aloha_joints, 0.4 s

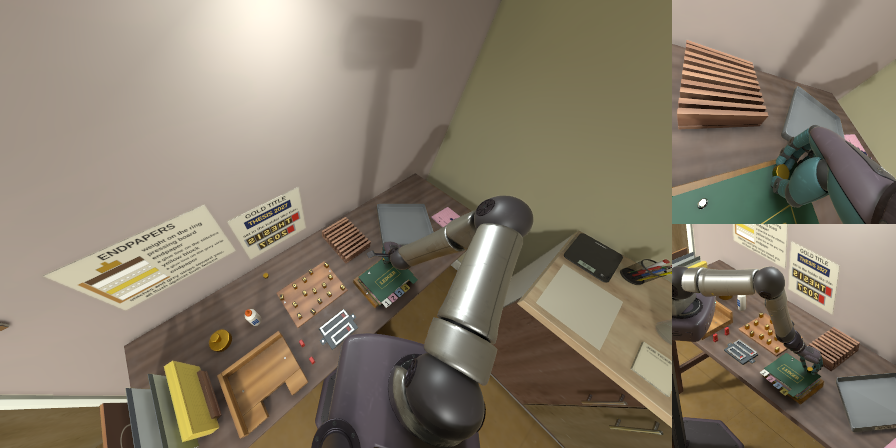R joints 18 74 26 103 18 -32 -43, 546 65 85, 0 1 -100, 99 12 0, 16, tips 16 31 124, 21 61 125, 4 63 125, -13 56 122, -28 58 109. Torso joints 896. Base. Camera 16 170 974, 60 14 -79, 22 -97 0
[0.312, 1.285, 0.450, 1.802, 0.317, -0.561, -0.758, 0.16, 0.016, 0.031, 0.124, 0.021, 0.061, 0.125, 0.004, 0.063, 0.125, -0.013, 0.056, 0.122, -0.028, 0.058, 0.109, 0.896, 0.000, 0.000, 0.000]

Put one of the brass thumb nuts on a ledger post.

[0.121, 1.336, 0.528, 1.674, 1.129, -0.976, -0.591, 0.01, 0.017, 0.045, 0.120, 0.021, 0.053, 0.123, 0.004, 0.057, 0.123, -0.013, 0.057, 0.122, -0.028, 0.058, 0.109, 0.895, 0.000, 0.000, 0.000]
